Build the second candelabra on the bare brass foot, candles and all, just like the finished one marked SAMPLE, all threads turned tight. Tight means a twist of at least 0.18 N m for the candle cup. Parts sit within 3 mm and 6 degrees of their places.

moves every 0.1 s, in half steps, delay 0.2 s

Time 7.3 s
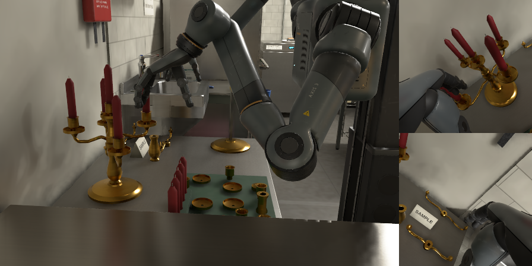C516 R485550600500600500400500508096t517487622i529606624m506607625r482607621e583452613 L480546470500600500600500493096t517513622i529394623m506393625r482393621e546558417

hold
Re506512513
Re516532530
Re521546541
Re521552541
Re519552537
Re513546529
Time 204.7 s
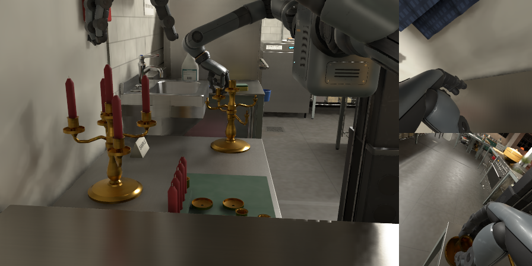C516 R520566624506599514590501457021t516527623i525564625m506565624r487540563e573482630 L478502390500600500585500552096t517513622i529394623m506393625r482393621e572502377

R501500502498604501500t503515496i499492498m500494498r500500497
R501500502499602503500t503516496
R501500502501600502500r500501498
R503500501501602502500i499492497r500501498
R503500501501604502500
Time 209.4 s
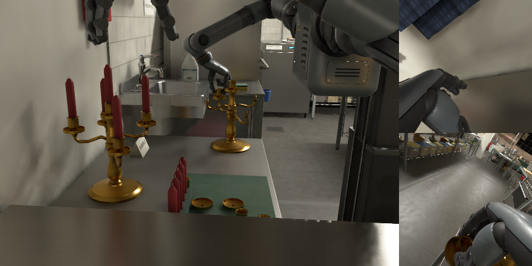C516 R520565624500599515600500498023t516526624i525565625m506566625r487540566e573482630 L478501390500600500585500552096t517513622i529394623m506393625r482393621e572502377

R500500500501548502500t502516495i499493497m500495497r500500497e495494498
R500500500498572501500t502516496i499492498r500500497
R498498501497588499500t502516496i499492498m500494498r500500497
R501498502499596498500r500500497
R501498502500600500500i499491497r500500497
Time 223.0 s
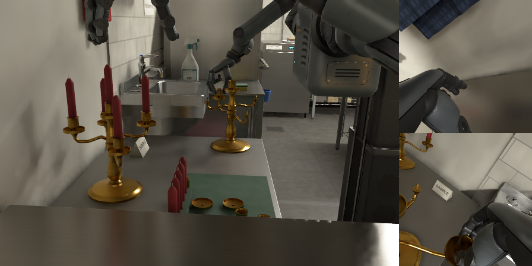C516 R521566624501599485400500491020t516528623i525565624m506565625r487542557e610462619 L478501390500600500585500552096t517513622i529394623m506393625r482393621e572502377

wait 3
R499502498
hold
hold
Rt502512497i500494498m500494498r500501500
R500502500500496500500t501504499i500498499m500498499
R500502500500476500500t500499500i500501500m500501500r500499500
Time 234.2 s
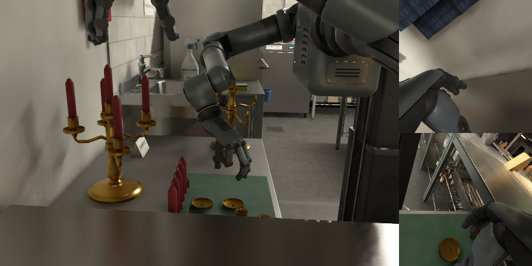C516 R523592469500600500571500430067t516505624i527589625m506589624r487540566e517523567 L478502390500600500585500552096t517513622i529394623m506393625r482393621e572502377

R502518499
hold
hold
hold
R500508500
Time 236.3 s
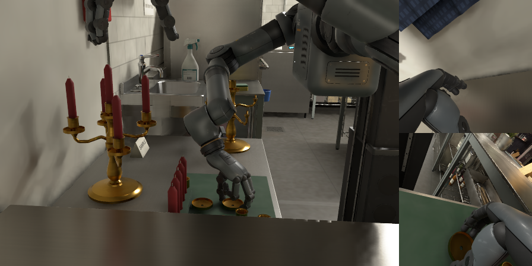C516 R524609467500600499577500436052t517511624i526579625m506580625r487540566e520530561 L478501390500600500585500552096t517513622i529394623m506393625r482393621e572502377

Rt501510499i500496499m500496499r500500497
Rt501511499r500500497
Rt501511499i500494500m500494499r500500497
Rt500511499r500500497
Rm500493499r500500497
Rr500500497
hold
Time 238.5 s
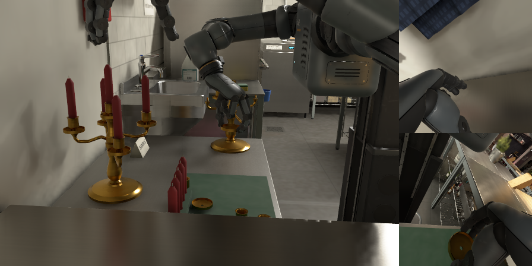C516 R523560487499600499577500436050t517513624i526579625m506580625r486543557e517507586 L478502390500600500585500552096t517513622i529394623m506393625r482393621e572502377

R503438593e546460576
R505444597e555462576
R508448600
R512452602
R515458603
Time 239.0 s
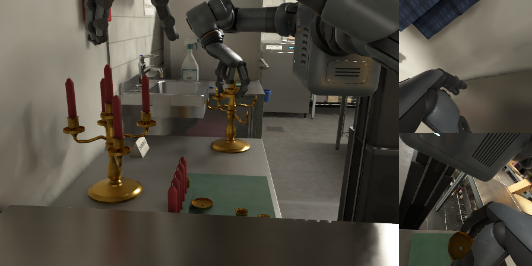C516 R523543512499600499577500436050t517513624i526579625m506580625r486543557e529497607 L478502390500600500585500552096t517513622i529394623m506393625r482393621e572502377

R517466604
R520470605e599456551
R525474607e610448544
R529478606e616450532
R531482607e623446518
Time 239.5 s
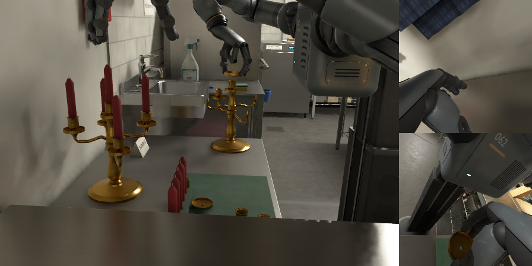C516 R528533540498600499577500436050t517513624i526579625m506580625r486543557e553487625 L478501390500600500585500552096t517513622i529394623m506393625r482393621e572502377

R535488605e622442501
R539494603e619442487
R541500604
R545508603
R548516599
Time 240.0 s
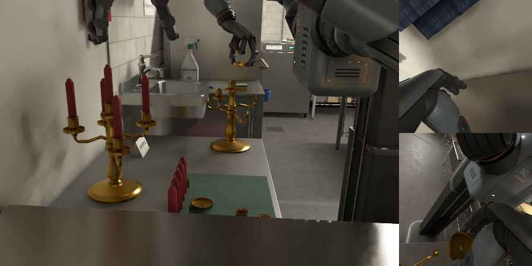C516 R539530571498600499577500436050t517513624i526579625m506580625r486543557e593468626 L478501390500600500585500552096t517513622i529394623m506393625r482393621e572502377

R549528596
R549540592
R544550577
R533558557
R520556535
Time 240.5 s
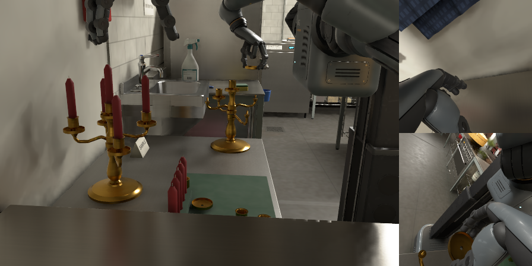C516 R551537594499600499577500436050t517513624i526579625m506580625r486543557e610460617 L478501390500600500585500552096t517513622i529394623m506393625r482393621e572502377

R509546520
R503530507
R501514502
R502506499
hold
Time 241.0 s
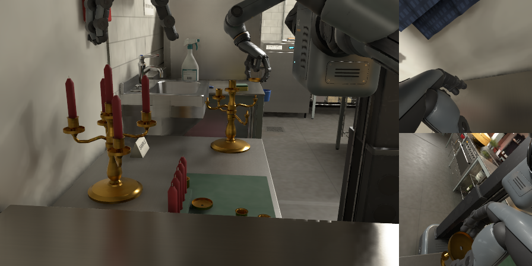C516 R554549600499600499577500436050t517513624i526579625m506580625r486543557e609458616 L478501390500600500585500552096t517513622i529394623m506393625r482393621e572502377

R500502500
hold
hold
hold
R500500500
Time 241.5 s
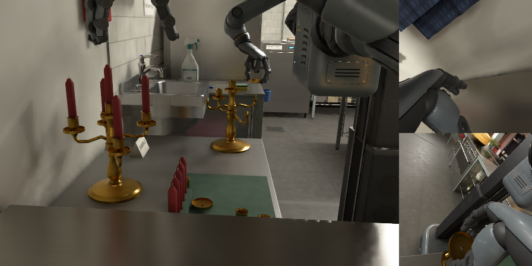C516 R555549600499600499577500436050t517513624i526579625m506580625r486543557e609458616 L478501390500600500585500552096t517513622i529394623m506393625r482393621e572502377

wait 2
R502510499503500501500
R502522499
R501536497502500499500
R500544500502500499500
R500538500
R500528500
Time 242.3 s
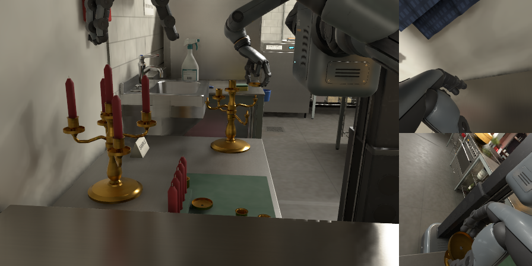C516 R555555600499600501577501436050t517513624i526579625m506580625r486543557e606460619 L478501390500600500585500552096t517513622i529394623m506393625r482393621e572502377

hold
R502502499
hold
hold
R500504500
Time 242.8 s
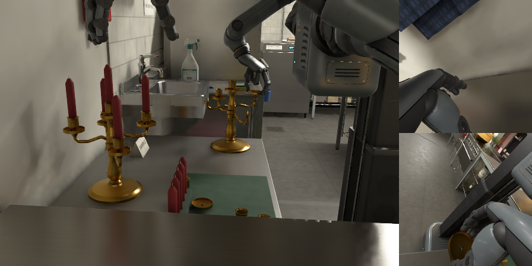C516 R555560600499600501577502436050t517513624i526579625m506580625r486543557e604461620 L478501390500600500585500552096t517513622i529394623m506393625r482393621e572502377

R498508501
R498510501
R500510500
hold
hold
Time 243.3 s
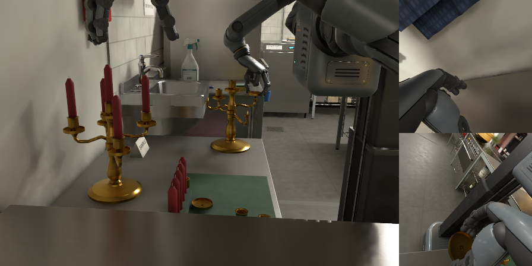C516 R555562600499600501577502436050t517513624i526579625m506580625r486543557e603462621 L478501390500600500585500552096t517513622i529394623m506393625r482393621e572502377

hold
R500506500
R500510500
R500512500
R500510500t501508499i500496499m500495499
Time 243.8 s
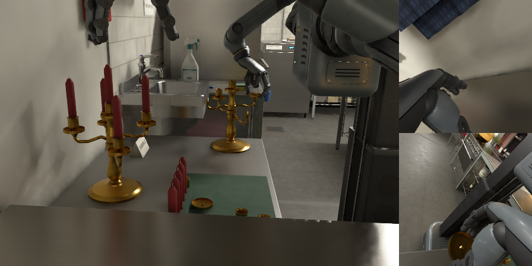C516 R555564600499600501577502436050t517513624i526579625m506580625r486543557e602462621 L478501390500600500585500552096t517513622i529394623m506393625r482393621e572502377

Rt500503500i500498500m500498500
Rt500499500i500501500m500501500
Rt500499500i500502500m500502500
Rt500499500i500502500m500502500
Rt500498500i500503500m500503500
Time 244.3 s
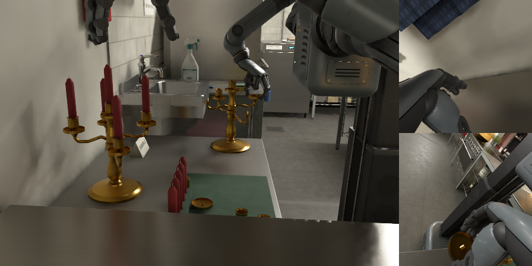C516 R555565600499600502577502436053t517511624i527580625m506581625r486543557e601463622 L478501390500600500585500552096t517513622i529394623m506393625r482393621e572502377

Rt500495500i501507500m500505500r500499502
R500500500r500499505
Rt500498500i500503500m500503500r500498506
Rr500498506
Rr500499505
hold
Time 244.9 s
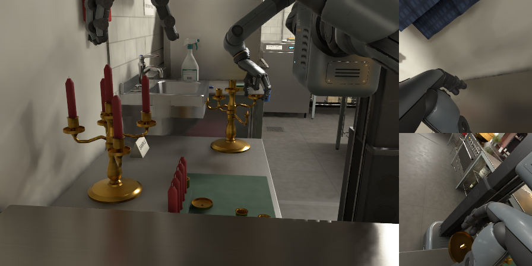C516 R555565600499600502577502436063t516507624i527587625m506586625r487541562e601463622 L478501390500600500585500552096t517513622i529394623m506393625r482393621e572502377

Rr500500502
hold
hold
R500488500
R498476501500504500500
R489460505500516500500
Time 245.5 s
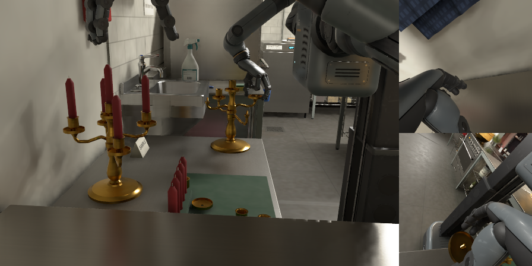C516 R555565600499600501577502436063t517507624i527586625m506587625r487540566e602462621 L478501390500600500585500552096t517513622i529394623m506393625r482393621e572502377

R476448511500530500500
R459440521500542500500
R440438532500552500500
R431442541498556501500
R428448549498558501500
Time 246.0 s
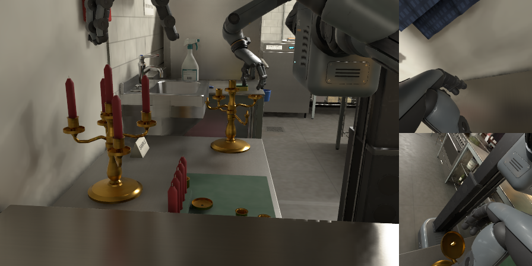C516 R549553603499600502562502422063t517507624i527586625m506587625r487540566e606460619 L478501390500600500585500552096t517513622i529394623m506393625r482393621e572502377

R430450559498562501500
R436452567498562501500
R445456572500562500500
R454460576500562500500
R462464584501564502500
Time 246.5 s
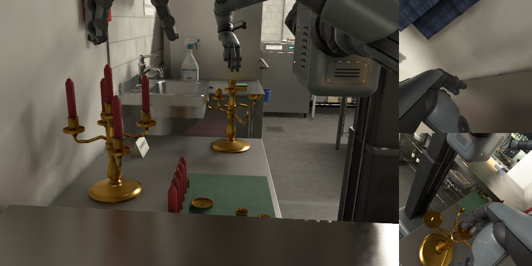C516 R529537619500600501506501400063t517507624i527586625m506587625r487540566e604462621 L478501390500600500585500552096t517513622i529394623m506393625r482393621e572502377

R470466589501564502500
R480468591501562502500
R488472589501560502500
R497480580501556502500
R502486567503550501500e516504497
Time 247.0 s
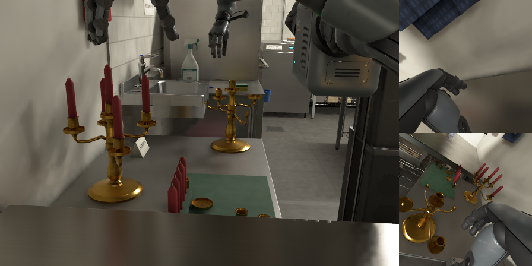C516 R521528639500600500454500411063t517507624i527586625m506587625r487540566e603462621 L478501390500600500585500552096t517513622i529394623m506393625r482393621e572502377

R502492547503542501500e522508499
R502498528501532502500e521506497
R502502514501520502500
hold
R500500500
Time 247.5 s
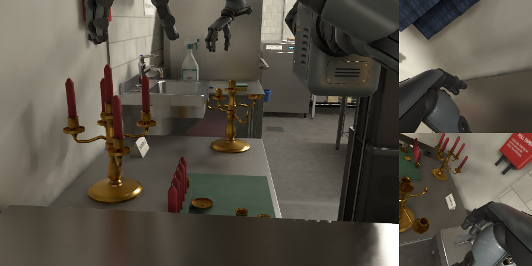C516 R521525656499600500419499441063t517507624i527586625m506587625r487540566e607463620 L478501390500600500585500552096t517513622i529394623m506393625r482393621e572502377

hold
B499500500
B492500500
B479500500
B465500500
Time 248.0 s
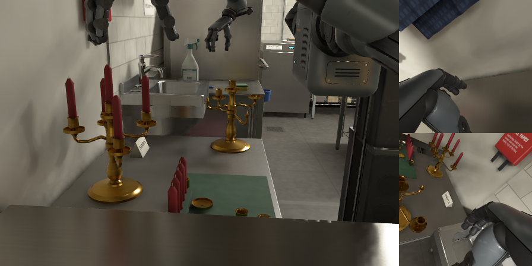C516 R521525656499600501419500442063t517507624i527586625m506587625r487540566e609463620 L479502390500600500585500552096t517513622i529394623m506393625r482393621e574502377

B454500499
B445500498
R509496500500500500500 B442500499
R500500500 B442500499
B448500500
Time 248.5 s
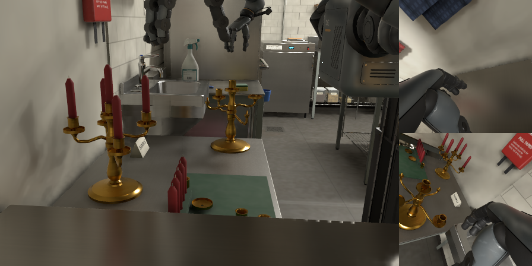C516 R548525654499600501419500442063t517507624i527586625m506587625r487540566e634463618 L505501388500600500585500552096t517513622i529394623m506393625r482393621e599502375

B457500500
B470500500
B484500500
hold
hold
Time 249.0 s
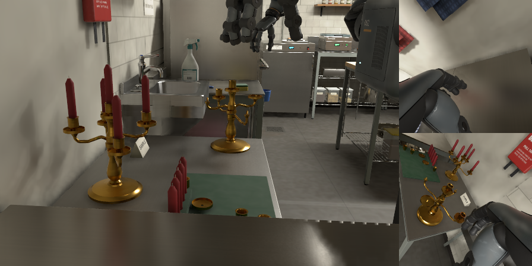C516 R569525652499600501419499442063t517507624i527586625m506587625r487540566e654463617 L526501386499600500585501552096t517513622i529394623m506393625r482393621e619502374

hold
hold
hold
hold
hold
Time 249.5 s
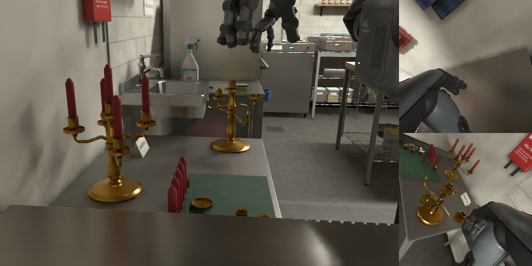C516 R567525653499600501419500442063t517507624i527586625m506587625r487540566e654463617 L524502386500600500585500552096t517513622i529394623m506393625r482393621e619502374

hold
R488500492
R479500483499498498500t500503500i500499500m500497500
R464504470497496499500t500508500i499493500m500492500
R448508458497496499500t500501500i500498500m500496500
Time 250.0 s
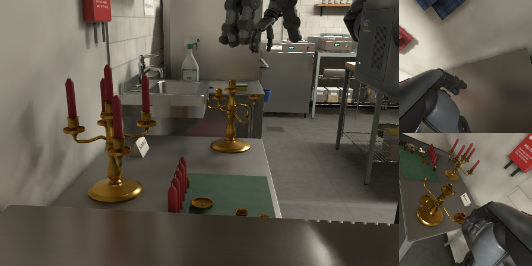C516 R565525651500600500419500441062t517507624i527586625m506586625r487540566e653463617 L525501386500600500585500552096t517513622i529394623m506393625r482393621e619502374

R431512446499496498500t500505500i500499500m500498500
R422516435499496498500t500501500i500498500m500498500
R421516429497496499500t500504500i500496500m500495500
R422516426497494499500t500504500i500496500m500495500
R425518424t500504500i500495500
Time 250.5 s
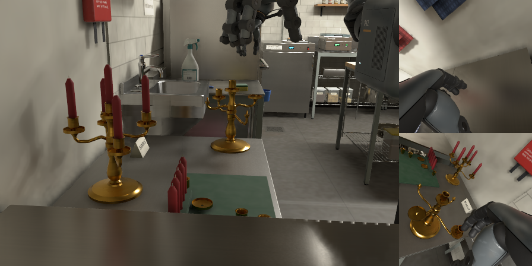C516 R549528637502600499421500438052t517513624i527582625m506580625r487540566e646466621 L525501386500600500585500552096t517513622i529394623m506393625r482393621e619502374

R426520422498496501500i500498500
R430520420498496501500t501508499i500495499m500495499r500501498
R431520417497496499500t500501500i500498500m500499500r500500501
R434520414497496499500m500501500r500500501
R436522413498496501500i500501500
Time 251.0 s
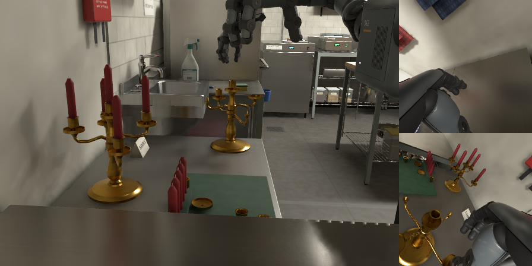C516 R527534614504600496424500435037t517520623i526575625m506573624r487540566e629476626 L525501386500600500585500552096t517513622i529394623m506393625r482393621e619502374

R441524410498496501500
R445524409497496499500
R449524409499496498500
R453524407500496500500e439526486
R457526403498496501500e439522482
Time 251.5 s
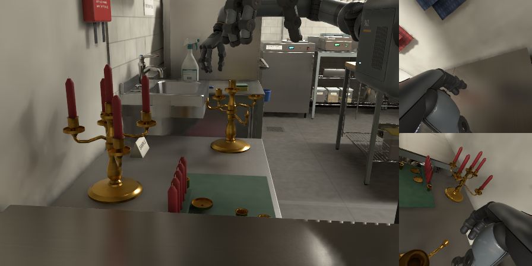C516 R513540592505600495427500432041t517518624i526576625m506576625r487540567e615485627 L525501386500600500585500552096t517513622i529394623m506393625r482393621e619502374

R461526401498496501500
R467526401497496499500
R471528399497496499500
R475528397497496499500
R481528396497496499500e447518467
